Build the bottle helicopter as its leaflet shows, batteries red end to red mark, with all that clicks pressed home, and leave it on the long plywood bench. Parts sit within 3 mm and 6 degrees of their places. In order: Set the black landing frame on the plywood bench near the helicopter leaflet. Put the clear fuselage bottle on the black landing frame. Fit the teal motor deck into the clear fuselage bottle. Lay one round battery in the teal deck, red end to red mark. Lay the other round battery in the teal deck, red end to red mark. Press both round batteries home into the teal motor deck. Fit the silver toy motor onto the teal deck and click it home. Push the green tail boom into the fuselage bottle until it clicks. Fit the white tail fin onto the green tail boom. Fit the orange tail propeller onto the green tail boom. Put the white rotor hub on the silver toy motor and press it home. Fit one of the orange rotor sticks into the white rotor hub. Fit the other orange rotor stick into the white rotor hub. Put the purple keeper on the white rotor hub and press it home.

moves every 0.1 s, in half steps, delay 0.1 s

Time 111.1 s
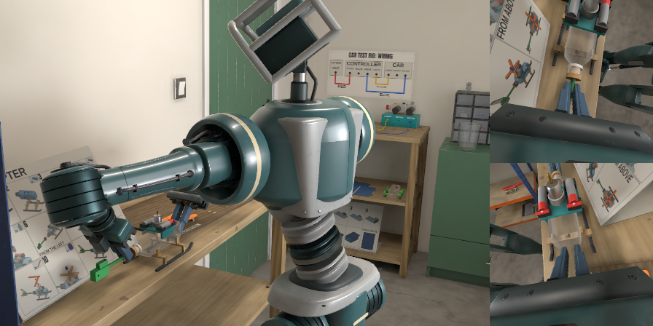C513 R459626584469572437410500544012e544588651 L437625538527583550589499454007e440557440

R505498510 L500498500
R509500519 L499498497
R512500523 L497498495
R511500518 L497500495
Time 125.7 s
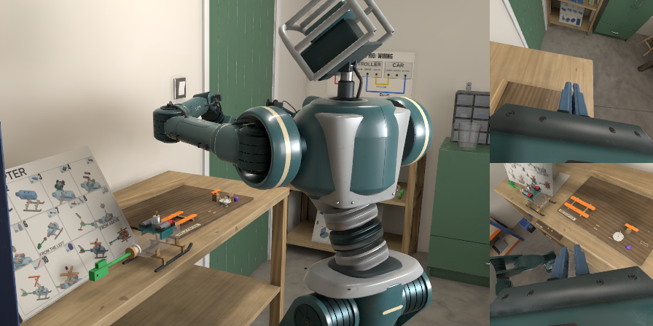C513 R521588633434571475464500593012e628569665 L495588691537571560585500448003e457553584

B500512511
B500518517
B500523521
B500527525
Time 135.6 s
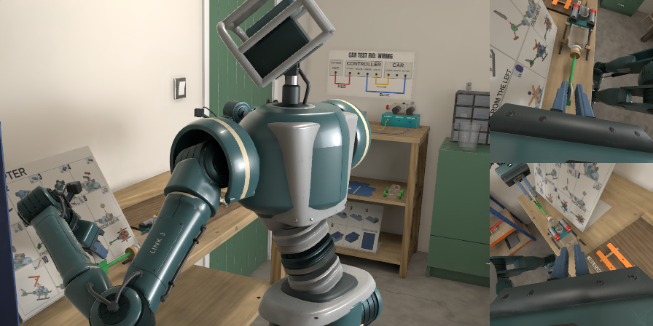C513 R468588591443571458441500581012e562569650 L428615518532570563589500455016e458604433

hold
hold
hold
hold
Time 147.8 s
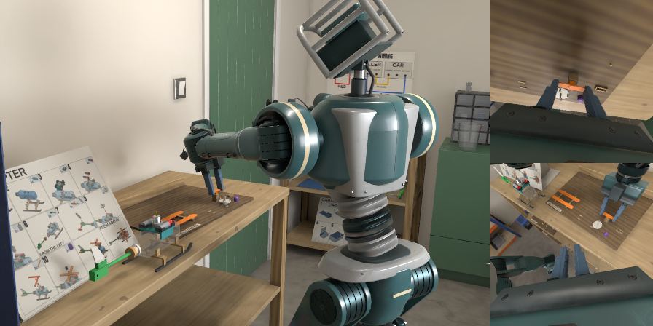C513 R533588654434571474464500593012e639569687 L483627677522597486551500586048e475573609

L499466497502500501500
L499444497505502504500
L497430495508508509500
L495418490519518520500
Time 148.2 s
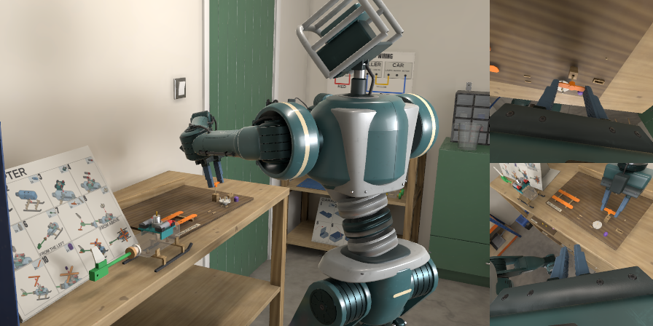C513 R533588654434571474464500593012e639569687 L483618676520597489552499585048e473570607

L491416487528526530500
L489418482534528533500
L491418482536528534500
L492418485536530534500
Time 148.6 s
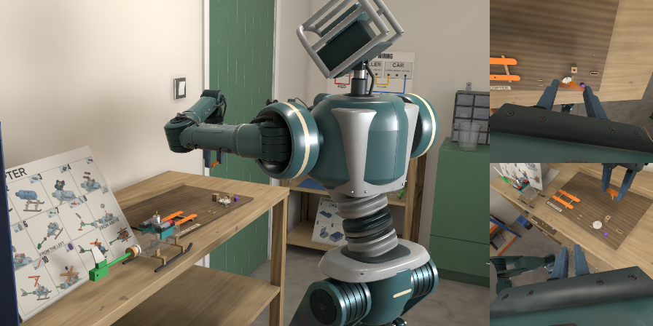C513 R533588654434571474464500593012e639569687 L481600673498600508568495573048e463563598

L492418485534530533500
L492426485530526530500
L495436488525522527500
L496454492517516518500
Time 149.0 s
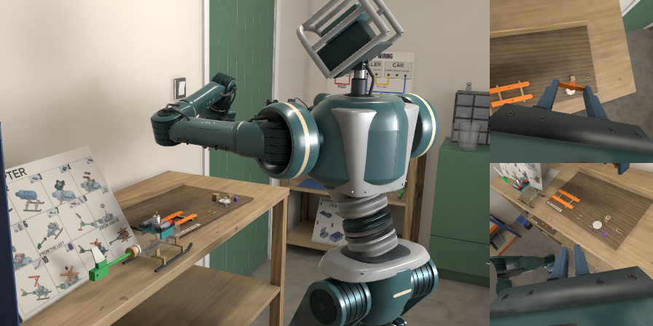C513 R533588654434571474464500593012e639569687 L479584670479591535582497557048e456556588

L497470495511510512500
L499486497506504506500
hold
hold
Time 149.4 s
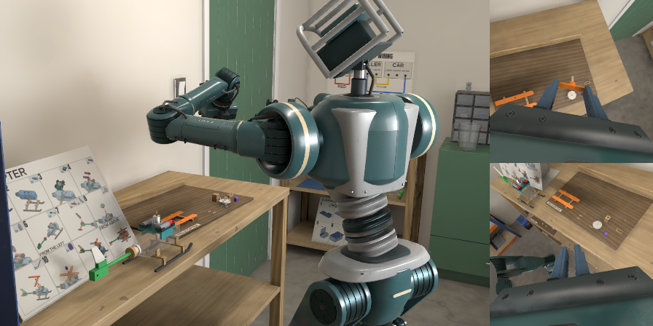C513 R533588654434571474464500593012e639569687 L479578669474586543586500551048e454554584

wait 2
L500500500 B500500501
B500502508
B500504521
B499507536
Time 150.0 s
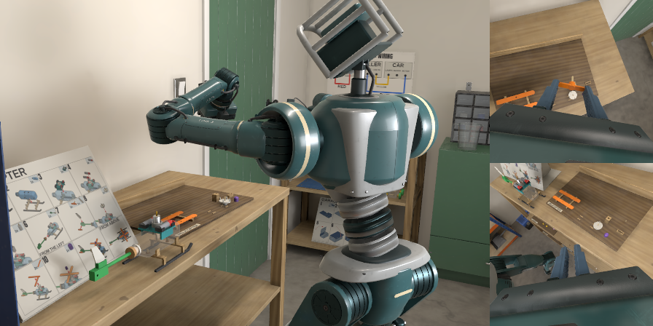C513 R531588653434571473462500593012e638569687 L477578667474587542585500553048e454554583

B498509549
B498511559
B498512567
B498513572
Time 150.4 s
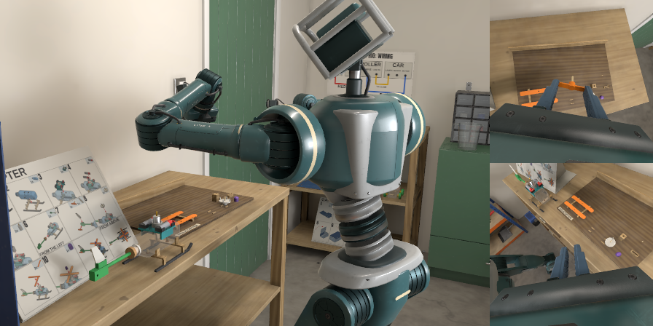C513 R516588642439571463448500586012e619569692 L460578647467587538576500565048e451554563

B498513573
B498512571
B498511565
B498510556
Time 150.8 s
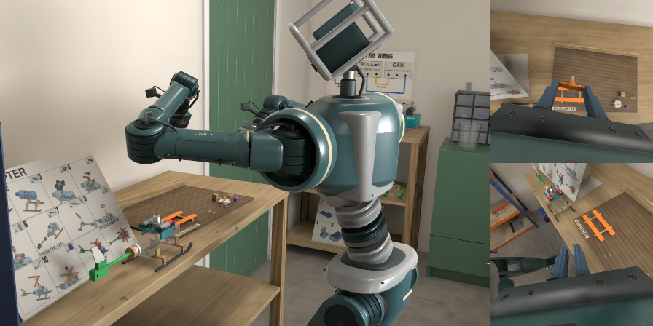C513 R496588621450571450429500571012e581569693 L441578612459587529558500581048e453554525

B499508545
B500506532
B500503517
B500501508
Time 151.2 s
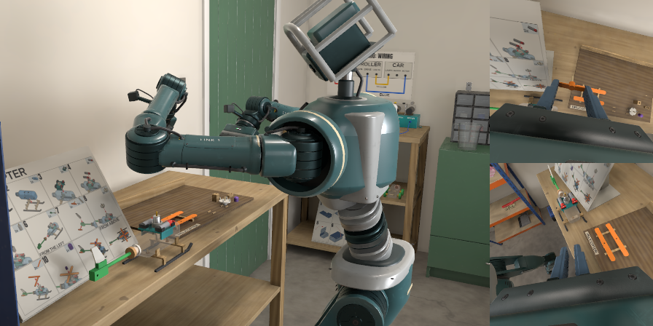C513 R490588610455571446423500564012e568569691 L435578597457587525550500587048e455554512

B501502513
B502505527
B503507542
B503509555
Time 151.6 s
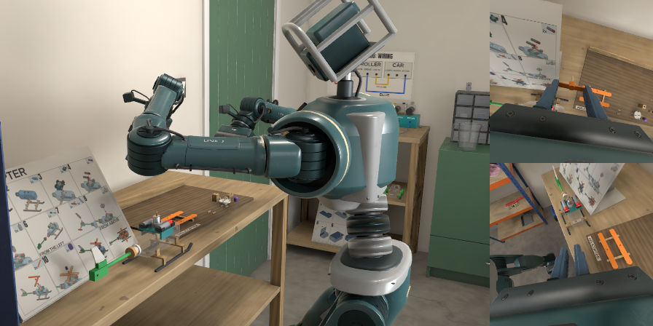C513 R486588605458571443419500559012e561569690 L433578588455587522545500589048e457554506

B504511564
B505512570
B505512573
B504512573
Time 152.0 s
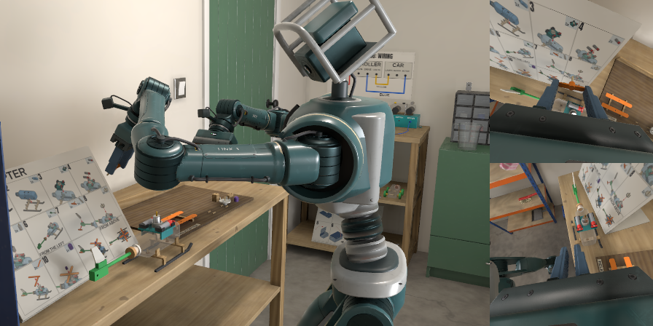C513 R475588584470571436409500542012e533569683 L426578557452587513526500596048e466554482

B504511570
B504510564
B504509554
B503507542
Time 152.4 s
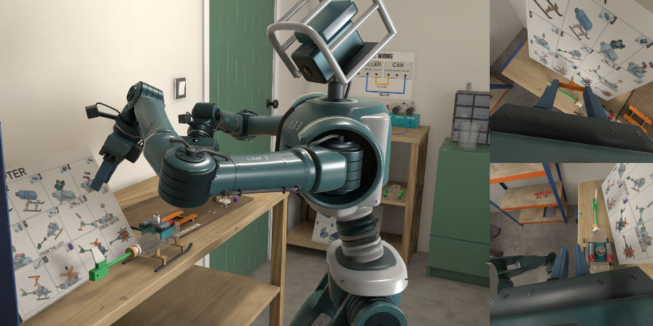C513 R469588560484571431403500523012e505569669 L426578524450587503506500600048e481554458

B502505529
B501502514
hold
hold
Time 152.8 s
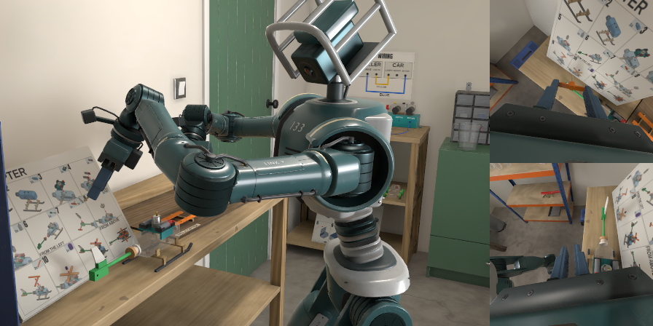C513 R467588552489571430401500516012e493569660 L428578512450587500499500600048e489554449

R490506493500502500512 L503514497501504509500 B500500500
R477514480500506500500 L507530490503508518500
R464524468500508500500 L512548483506514527500
R451530462500510500500 L516560482508518534500
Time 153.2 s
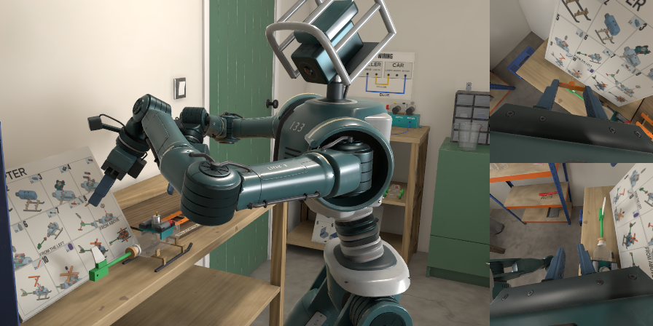C513 R463591548487571431402500519024e490570657 L429584511440580505505498600048e494559442

R441536454500514500500 L521572479508522542500
R438538449500514500500 L523576480509524545500
R456528461500510500500 L519556485506520533500
R473516479499508502500 L513530493504512520500
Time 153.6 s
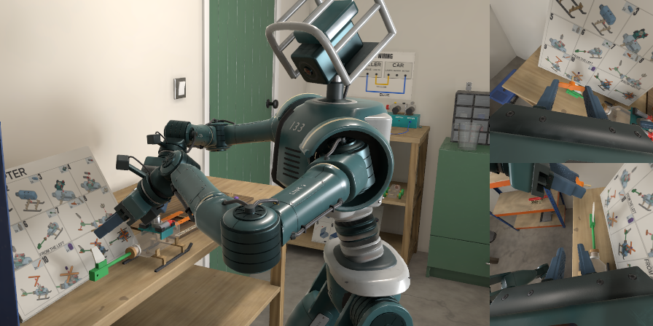C513 R452598539482571432404501527024e484574649 L433598507423561519521495598048e507569431

R482510490 L507518498502506513500
R485510489500504500500 L506520495501506511500
R485508487500504500500 L505520491503506509500
R485508487500504500500 L506518494503506511500
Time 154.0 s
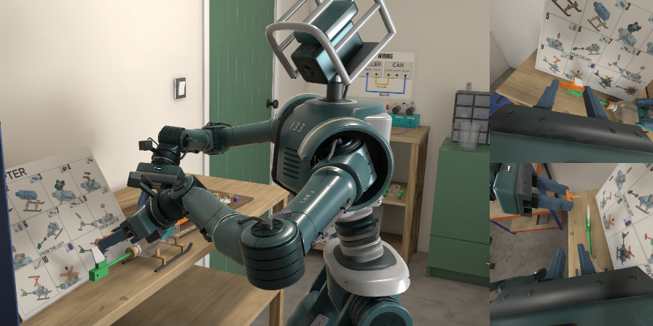C513 R448600536479571433405500530024e482575644 L434602506418552525527496596048e515573426

R485510489500504500500 L508518500503508511500e529532494
R483510486500504500500 L508518500503508511500e540562500
R483510486 L506516502503508511500e546590512
R486508490500502500500 L505514504501508511500e552608527
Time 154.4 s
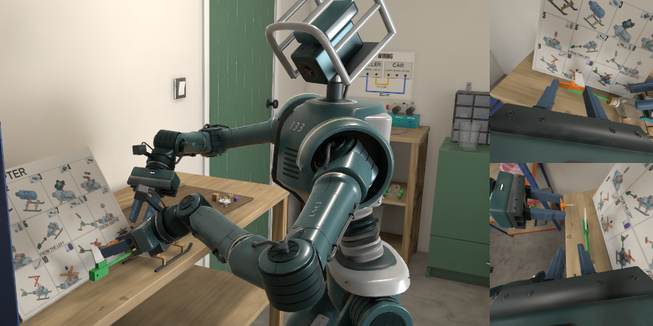C513 R445602533477571433406500533024e481576641 L436606506416545531532496595048e522581425

R488508490500504500500 L504518493501504509500e564610537
R486508490 L505520485501500509500e561584533
R486508490500504500500 L504518487501502509500e551556524
R486508490 L504516493501504509500e542540519
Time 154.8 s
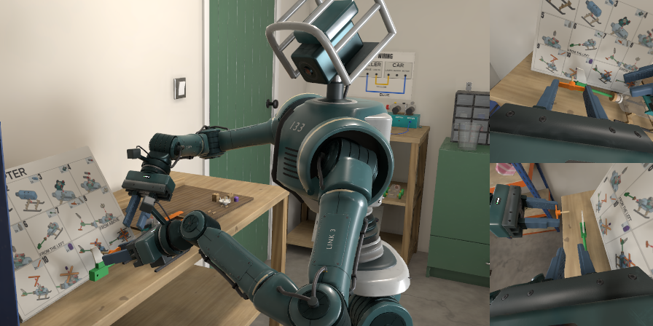C513 R442604531475571434406500535024e479577638 L437610505414538534536497593048e536604432

R486508490500504500500 L506516495503504509500e539532516
R486508490 L506516495503504509500e537526516
R488508490499502502500 L506516495501504509500e534520513
R488508490499502502500 L506516495501504509500e529516509
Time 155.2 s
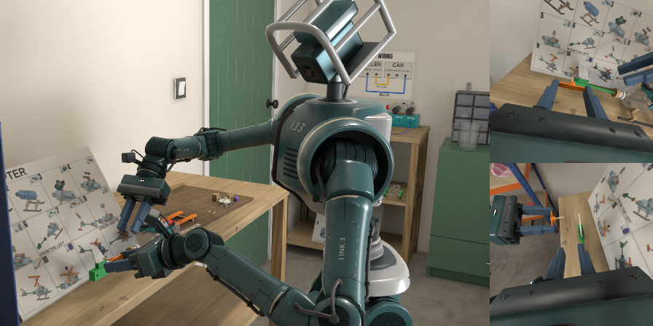C513 R439606529474571435407500537024e478578635 L438613504413532538539498592048e542609435

R483512486500504500500 L506524495501504509500e532518512
R469520478500508500500 L506546495501504509500e539526523
R468528473500508500500 L506558495501504509500e539530529
R482532484 L501548496e529528528
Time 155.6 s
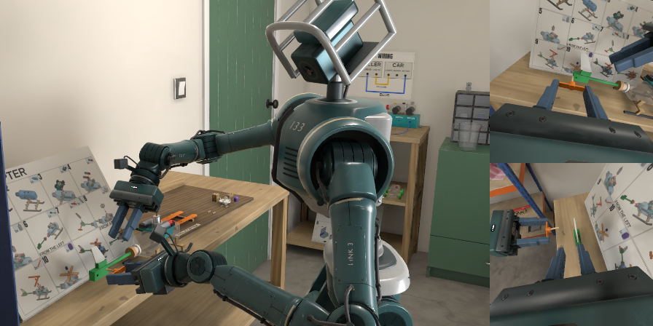C513 R434610525471571436409500541024e477579631 L440621503413527541542500591048e549613438

R495524496 L500530500e514520521
R499512502
L500504500
hold
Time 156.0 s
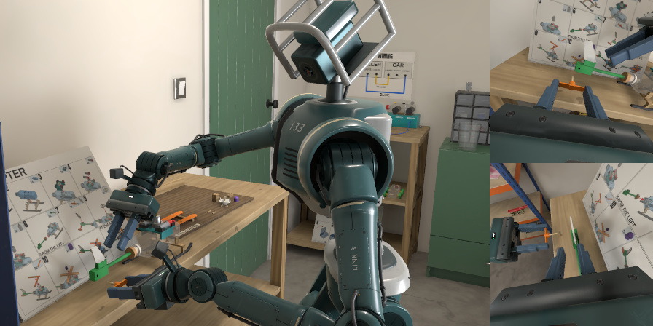C513 R433614524470571436409500542024e477581629 L440626503412525541543500590048e553617443

L500500500
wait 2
R498514506500502500500 L493500508e496498513
R496528511 L486498517e488506524
R495538515500502500500 L483500522498500499500e485516529
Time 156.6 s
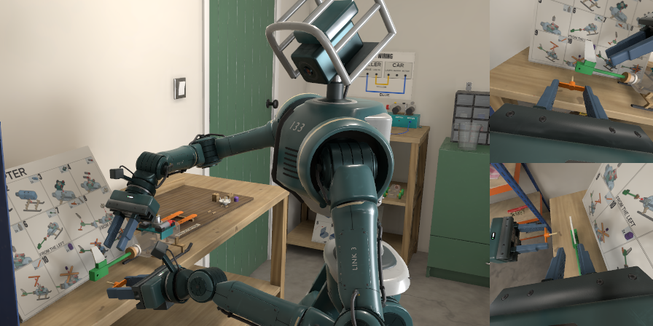C513 R433615524470571436409500542024e477581629 L439626503412525541543500590048e553617443

R495544515500504500500 L483502522e486524533
R497536510 L483500520498502499500e486520531
R499528504 L486498517
R500514500
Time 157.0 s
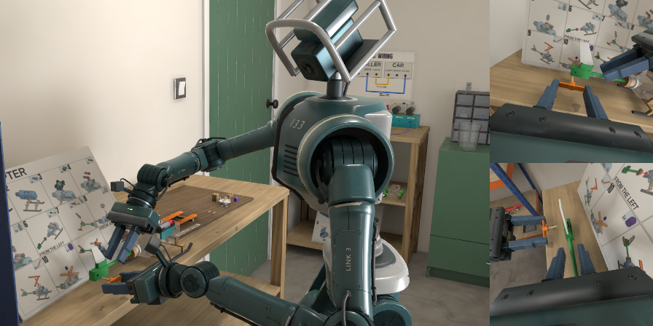C513 R432623527469571437410500544024e480585631 L435626508413526542543501590048e550621450

L499500504
hold
R500500500500500500497
R500500500500500500496
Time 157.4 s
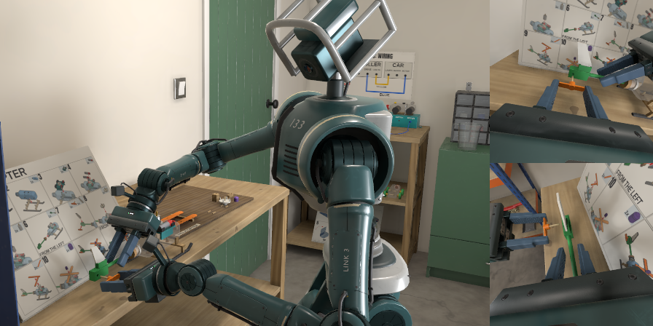C513 R432625527469571437410500544024e480586631 L435626509413526542544501590048e549622451

R500500500500500500497
hold
R500500500500500500497
hold
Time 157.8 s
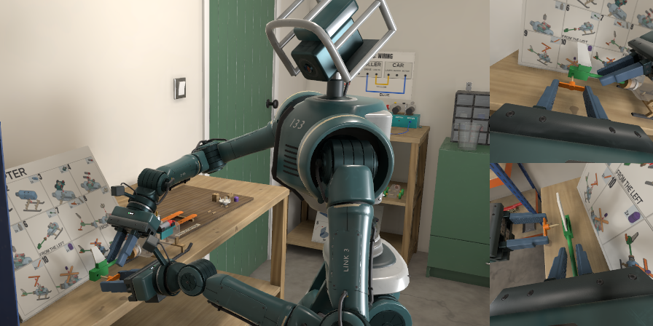C513 R432625527469571437410500544018e480586631 L435626509413526542544501590048e549622452

R500500500500500500497
hold
R500500500500500500497
hold
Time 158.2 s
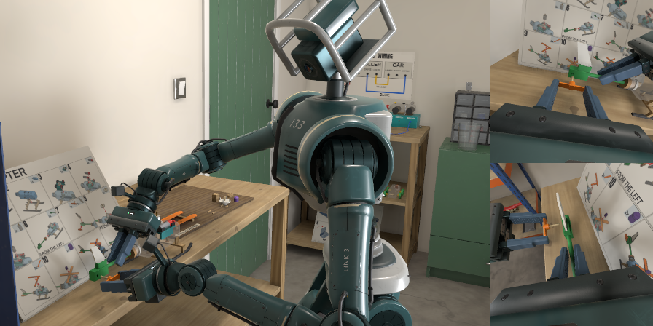C513 R432625527469571437410500544012e480586631 L435626509413526542544501590048e549622451

R500500500500500500497
hold
hold
hold
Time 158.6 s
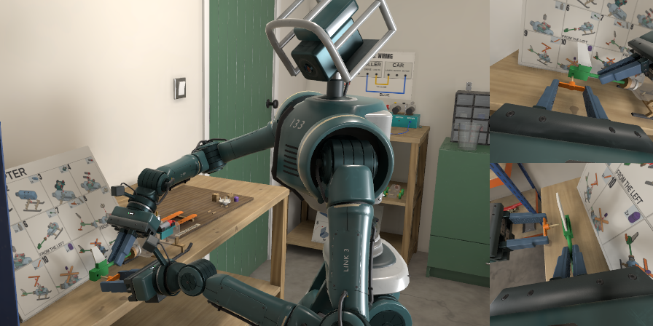C513 R432625527469571437410500544007e480586631 L435626509413526542544501590048e549622451

hold
L498500499e501506509
L494500500e500510515
L491500503e495510517
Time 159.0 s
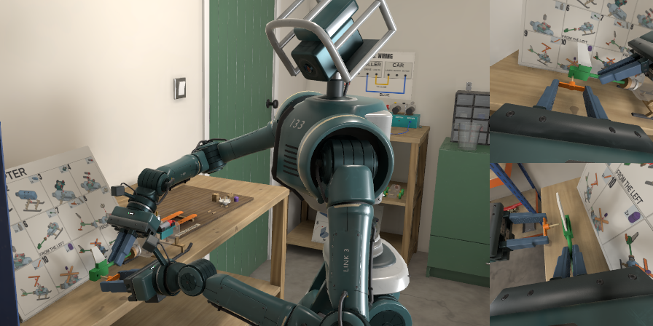C513 R432625527469571437410500544007e480586631 L434626509413526542544501590048e549622452

L486500506e490508518
L483500507e487510521
L482500509e485510522
L481500509e483510522
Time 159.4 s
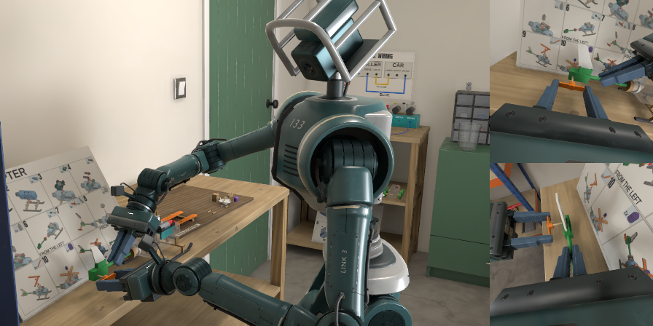C513 R432625527468571437410500545006e480586631 L432626510413526542544501590048e547624456

L481500509e484506518
L485500508e486504512
R500500500 L492500504e492502506
L497500501e497502503
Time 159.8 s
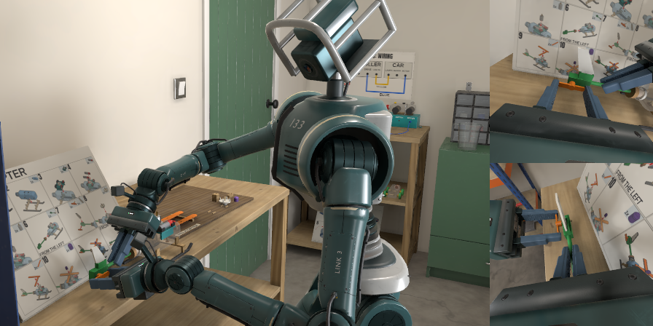C513 R432625527469571437410500544006e480586631 L428626512413526542544501590048e544625460

Le499500502
hold
hold
hold
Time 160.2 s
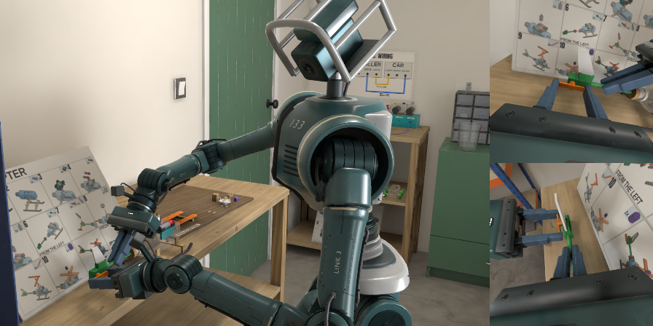C513 R432625527469571436410500544006e480586631 L428626513413526542544501590048e543626460

L500500500500500500511
hold
hold
hold
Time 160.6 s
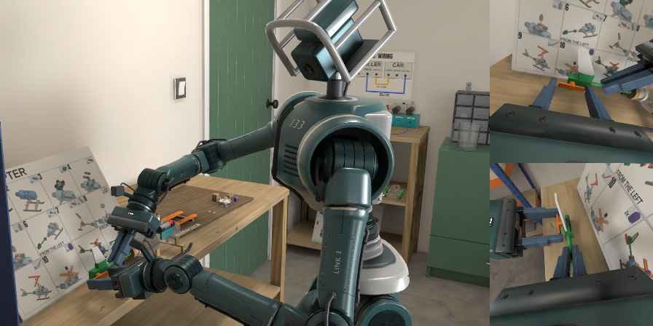C513 R432625527469571437410500544006e480586630 L428626513413526542544501590059e544626460

hold
hold
R500500500500500500515 L515500492
R500496500 L528498484499498497500
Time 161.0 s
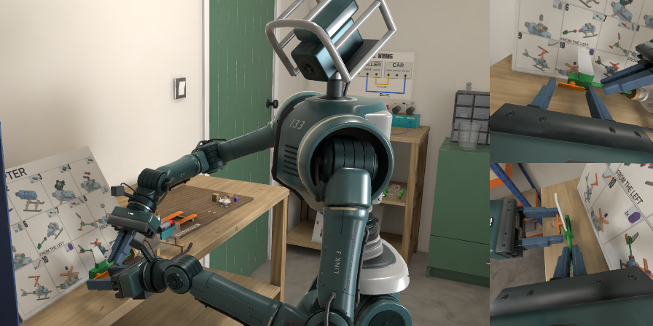C513 R432625527469571436410500544006e480586630 L428626513413526542544501590059e543626460

R500482500 L537486474497498495500
R499466502 L538470464498496493500
R502452515500502500500 L536452452496494486500e516480461
R503444530500506500500 L531438447495492482500e497474455
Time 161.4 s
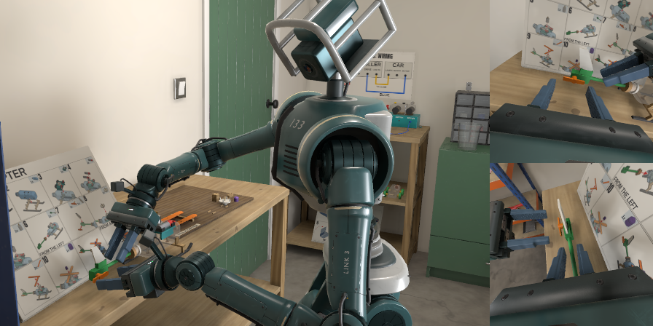C513 R432621527469571436410500544021e479584631 L435622507413529540542501591059e550624456

R506444554501510498500 L528428444493492481500
R508448576501514498500 L528428442494490479500
R510448589501516498500 L528428442494490479500
R510448591502516501500 L528428442492490479500
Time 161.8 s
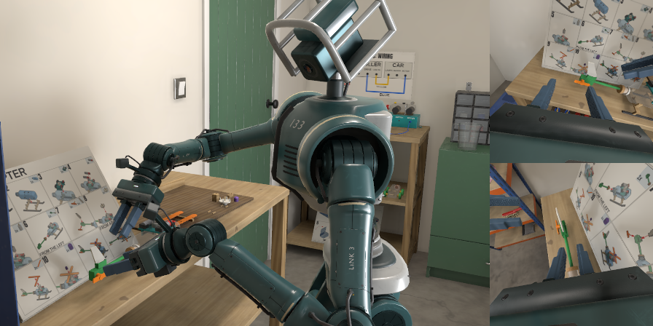C513 R433609538465571439414500550021e482579641 L442608494416543533536499593059e548618446

R510448589502516501500 L529428440492490479500
R510448589501516498500 L529428440493490481500
R510448589501516498500e544462562 L529428440493492481500
R508450588503516499500 L530430442494492479500
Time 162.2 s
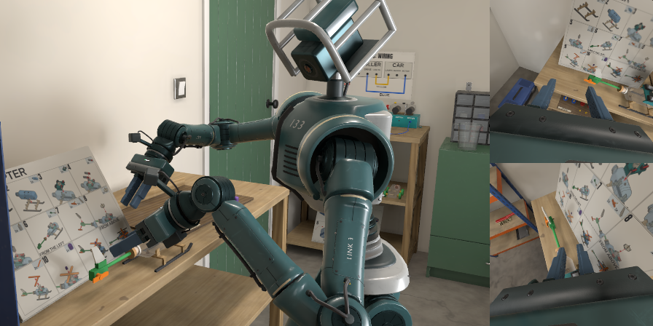C513 R435598558458571444421500561021e490573655 L448593481421557524529499596059e541607435

R509454580503514499500 L527438448495492482500
R507462567501512498500 L522448457495492484500
R506472548500508500500 L516462467495494488500
R503482532500506500500 L511476478498496493500
